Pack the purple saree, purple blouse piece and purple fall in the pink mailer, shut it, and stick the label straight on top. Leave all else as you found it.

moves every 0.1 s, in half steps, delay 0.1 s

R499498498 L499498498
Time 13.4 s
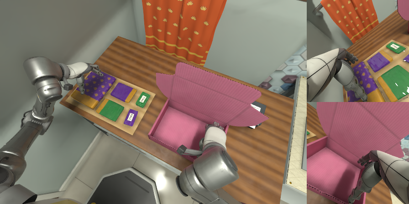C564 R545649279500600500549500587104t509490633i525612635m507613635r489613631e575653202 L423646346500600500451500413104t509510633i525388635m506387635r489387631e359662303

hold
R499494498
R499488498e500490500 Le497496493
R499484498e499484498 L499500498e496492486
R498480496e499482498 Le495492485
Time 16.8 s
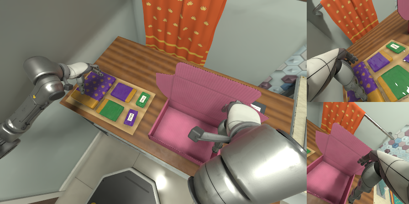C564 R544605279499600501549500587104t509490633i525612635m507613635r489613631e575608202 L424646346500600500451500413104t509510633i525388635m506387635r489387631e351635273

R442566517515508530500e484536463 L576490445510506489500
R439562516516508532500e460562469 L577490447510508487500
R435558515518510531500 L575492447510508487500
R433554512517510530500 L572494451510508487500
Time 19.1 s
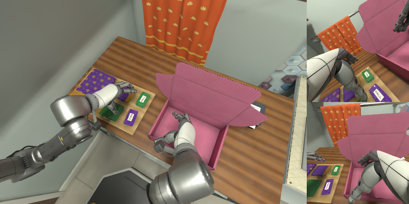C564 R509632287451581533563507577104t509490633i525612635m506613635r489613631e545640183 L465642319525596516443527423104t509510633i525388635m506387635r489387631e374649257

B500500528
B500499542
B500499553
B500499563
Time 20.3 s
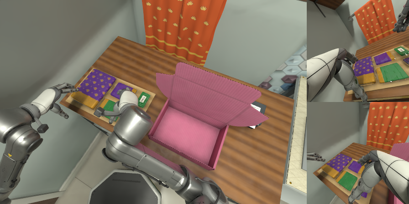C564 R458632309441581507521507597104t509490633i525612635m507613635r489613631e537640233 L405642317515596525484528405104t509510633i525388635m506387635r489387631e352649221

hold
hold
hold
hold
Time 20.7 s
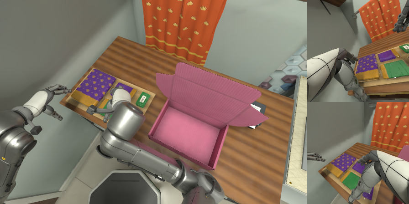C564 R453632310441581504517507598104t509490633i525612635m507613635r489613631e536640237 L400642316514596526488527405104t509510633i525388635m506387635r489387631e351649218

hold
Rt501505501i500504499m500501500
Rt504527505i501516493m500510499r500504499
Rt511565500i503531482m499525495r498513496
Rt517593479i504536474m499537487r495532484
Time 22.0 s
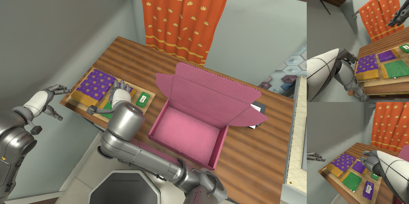C564 R453632310441581505518507598038t530604602i528651610m505666610r481657605e537639238 L400642316514596526488527405104t509510633i525388635m506387635r489387631e351649218

Re562444541
Re557440541
Re538458527
hold
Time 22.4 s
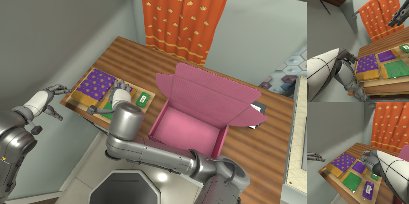C564 R453632310441581505518507598038t530604601i528651610m505666610r481656605e550627246 L400642316514596526488527405104t509510633i525388635m506387635r489387631e351649218

hold
R496520541493500494500 L497506514
R493542584488500488500 L497512532
R492546602485500487500e472472576 L497516543
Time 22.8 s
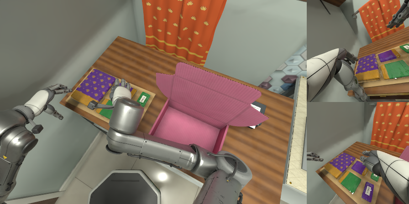C564 R453635316444583502518510598038t530604601i528651610m505666610r481656605e551625250 L400643318514596526488527405104t509510633i525388635m506387635r489387631e351649219

R494544601484500488500e468468575 L497514543
R492538602482500488500e459468577 L496512537
R490534602481500491500e449466579 L496512535
R483528606476498495500 L496514537
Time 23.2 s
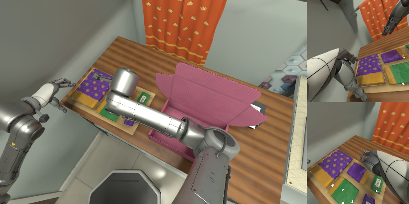C564 R452645339451586489518523596038t530604601i528651610m505666610r481656605e544618266 L399646328514596525488527404104t509510633i525388635m506387635r489387631e351648224

R476522604471498499500 L497514538502502499500
R467510595469496505500 L495514539
R459500581469494509500 L495514537
R449490564471494515500 L498516536
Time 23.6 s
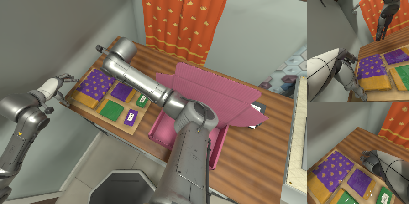C564 R446650360450580467514545588038t530604601i528651609m505666610r481656605e529609284 L399650337514596525487527405104t509510633i525388635m506387635r489387631e351647230

R444484546471494519500 L499520533500500500500
R439478531474494520500 L499524527
R434476518475494522500 L498530520
R430492509476494526500 L498536510
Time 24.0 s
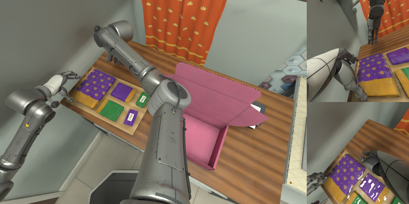C564 R433646369442562447501565576038t530604601i528651609m505666610r481656605e509599296 L398656344514596525487527405104t509510633i525388635m506387635r489387631e351646234

R433510501478494525500 L500536500
R459512496489496514500 L501522497
R487502495 L499506498
R505498496502502499500
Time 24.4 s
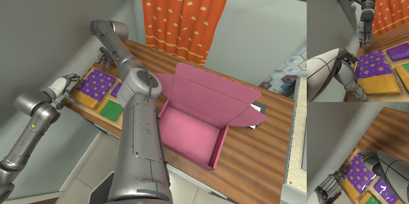C564 R421647370437545437488574566038t530604601i528651609m505666610r481656605e489591301 L398662345514596525487527405104t509510633i525388635m506387635r489387631e353647232

hold
hold
hold
R500496496
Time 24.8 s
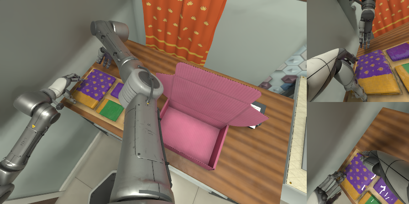C564 R421647370436546438488574566038t530604601i528651609m505666610r481656605e489592301 L398662345514596525487527405104t509510633i525388635m506387635r489387631e352647232

R501496493
hold
hold
hold
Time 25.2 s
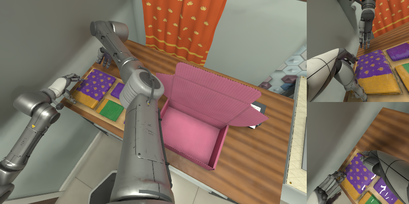C564 R421647369436546438488574567038t530604601i528651609m505666610r481656605e490592300 L398662345514596525487527405104t509510633i525388635m506387635r489387631e352647232

hold
R499522492500498500500 L502524495500498500500
R495546489500496500500 L502548490500496500500
R494550487 L501550493
R498538486e435466507 L502538499
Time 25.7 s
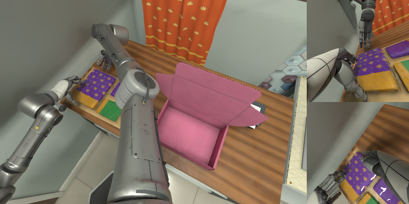C564 R421652369437545437487574566038t530604601i528651609m505666610r481656605e484591300 L398667344514596525488527404104t509510633i525388635m506387635r489387631e354648229

R499520487e479484503 L506524504
R499502487502500499500 L508510509
R497500477 L513500514
R494496472 L512496517
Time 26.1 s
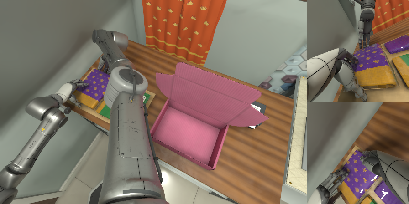C564 R419658367438546437487574566038t530604601i528651609m505666610r481656605e481590300 L399674346514596525489527404104t509510633i525388635m506387635r489387631e356649229

R494496472i500503496 L511496515
R494496476i500503496 L508494514
R495482483m500498503 L506482508t501493503
R495464485i500503495 L506464504t501489504
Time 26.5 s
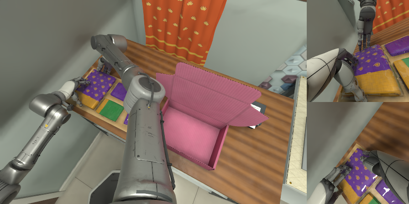C564 R418658364438547438488573567041t530604601i529653607m505670605r481660600e492596299 L400673349514596525488527404104t508518630i525388635m506387635r489387631e358648232

R503438481497502503500i500503495m500496505 L509436496502504499500t502486505
R513422470497508503500i500503495m501494507r500495507 L514420487502508499500t502484505
R533434446497518503500i500504494r501492510 L531432471500518500500t502482506
R550454426495526504500i500502496m501493508r501493509 L544454457500528500500t502482506
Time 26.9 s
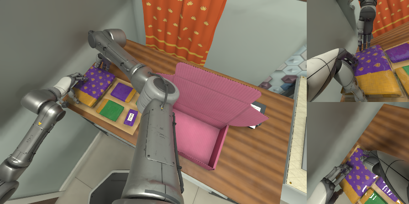C564 R420647362435548441491572568042t530604601i529654606m504671603r480662598e504597298 L402662348515596526486528405104t508518630i525388635m506387635r489387631e355647235

R562468412493530505500i500501496m501492509r501492510 L553464451500534500500t502482505e459486511
R561470405493532505500i501501495r501491511 L556468447500536500500t503481505
R558472403494534507500i500500497 L557470446499538498500t503481505
R555474402494534507500i500501498m501491510r502490512 L559470446499538498500
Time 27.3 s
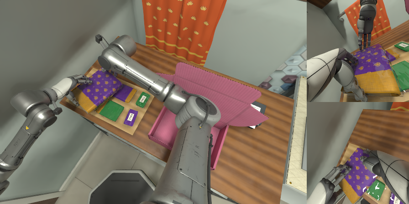C564 R433639346423549459508572569042t530604601i529655603m504670604r480661599e533606285 L412655337519596521463527411104t508514632i525388635m506387635r489387631e347644235

R556474403494532507500i500502500m501491511r502489513 L562470447499538498500t503481505
R554474404494532507500i500501501m501490511r502488514 L564470448499538498500t503480505
R550474406494532507500i500499503m501490512r502487515 L564470448499538498500t503479505
R547474407495532509500i500499502m501489512r502486515 L564472448499536498500t503479505
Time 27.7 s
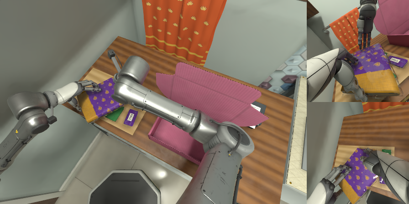C564 R447634328415549483528571565042t530604601i529657602m504670605r480661600e552612266 L424649325524596515439527425104t508514632i525388635m506387635r489387631e341641240

R526482434495520509500i500498503m501489513r502486515 L546480465498524496500t503478505
R500492470495504509500m501488514r502486515e513502479 L522490486498510496500t503477505
Ri500499501m502487514r502484515 L508494499
Ri500499501m502486515r502484516 Lt503476506
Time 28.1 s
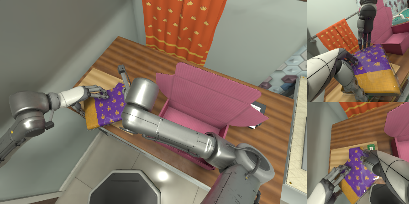C564 R456630316413549499539571558041t530604601i529655605m504669607r480659602e560614253 L432646317526596510427527437104t508514632i525388635m506387635r489387631e339638244

Rr502483516 L508496499
Ri500500499m502486514r502483516
Lt504474506
Rr503482516
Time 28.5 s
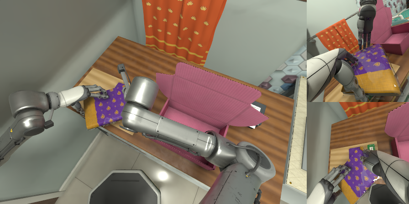C564 R456630316413550498539571558040t530604601i529654605m505667608r481658603e560613254 L432646317527596509426527438104t508515631i525388635m506387635r489387631e339638244

Rm502485514r503482516 Lt504473506
Rm501485515r502482516 Lt504473506
Rm501485514r502482516 Lt504472506
Rr502483516 B499498498
Rm501485514 Lt504471506 B498497495
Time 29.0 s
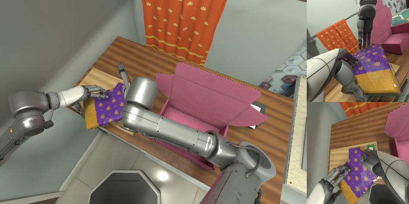C564 R456630316413550498540571558039t530604601i529654604m505666609r481657604e560613254 L432646317527596509426527438104t508514632i525388635m506387635r489387631e339638244

Rr502481517 B497496492
Rr502482517 Lt504470506 B497495490
B496494488
Rm501485514 B495493486
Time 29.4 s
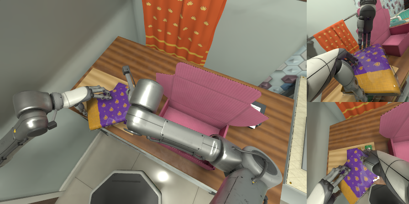C564 R461630315414550500541571557039t530604601i529654604m505666610r481657605e563613250 L436646316527596509425527439104t508514632i525388635m506387635r489387631e342638245

B495492485
B495492484
B495492484
B494491484
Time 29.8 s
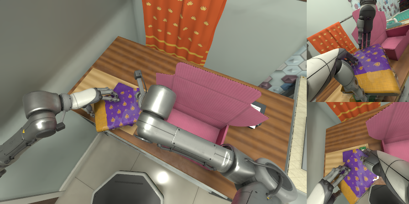C564 R470630311414550504544571555039t530604601i529654604m505666610r481657605e569613242 L446646314527596507422527443104t508514632i525388635m506387635r489387631e347638247

Rr502482516 B494491484
B495492484
B496493485
Rm501485514r502482516 B496493487
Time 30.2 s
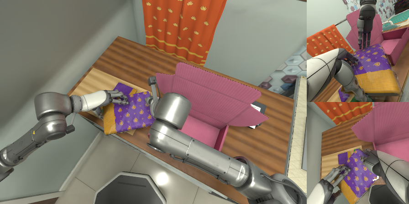C564 R480630307414550508547571553039t530604601i529654604m505666610r481657605e575613233 L455646311528596506420527447104t508514632i525388635m506387635r489387631e354638249

B496494489
B496495491
B497496493
B499498495
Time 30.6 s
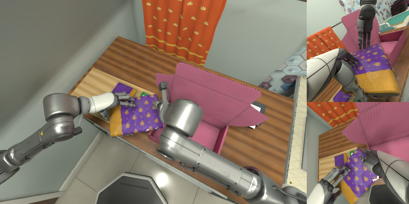C564 R487630304414550511548571551039t530604601i529654604m505666610r481656605e579613226 L462646308528596505418527450104t508514632i525388635m506387635r489387631e359638250

hold
B499499498
B499498497
B498497495
